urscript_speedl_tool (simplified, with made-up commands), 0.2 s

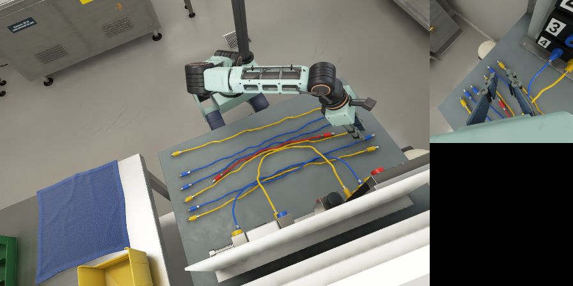R 310 813 406, 52 85 -13, -26 1 -97, 25. Camera 934, -17 88 44, 98 19 0

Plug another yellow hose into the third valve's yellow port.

speedl(in_tool([0.041, -0.033, 0.144, 0.14, -0.06, -0.23]), a=5)
rq_move(210)
